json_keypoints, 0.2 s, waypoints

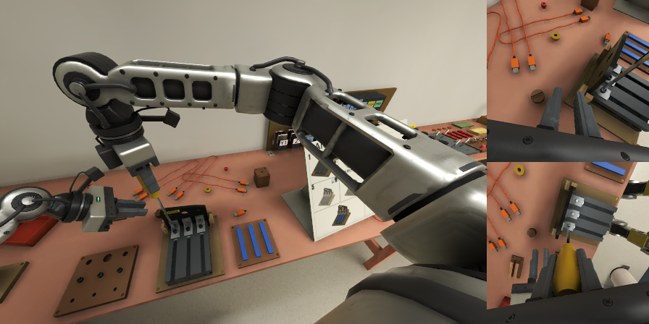R 425 55 273, 0 0 -100, -93 -36 0, 25. L 488 126 131, 15 -70 -70, -98 -20 -1, 18. Base. Camera 118 -34 539, 70 -31 -64, -41 -91 0
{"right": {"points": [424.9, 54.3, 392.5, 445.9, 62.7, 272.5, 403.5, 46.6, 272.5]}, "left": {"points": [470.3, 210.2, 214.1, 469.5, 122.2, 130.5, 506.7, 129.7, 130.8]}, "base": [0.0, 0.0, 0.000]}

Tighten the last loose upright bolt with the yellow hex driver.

{"right": {"points": [424.3, 55.8, 392.4, 428.3, 73.3, 272.4, 419.5, 38.9, 272.4]}, "left": {"points": [470.7, 210.1, 213.8, 469.8, 122.1, 130.1, 507.0, 129.6, 130.4]}, "base": [-0.4, 0.0, 0.000]}
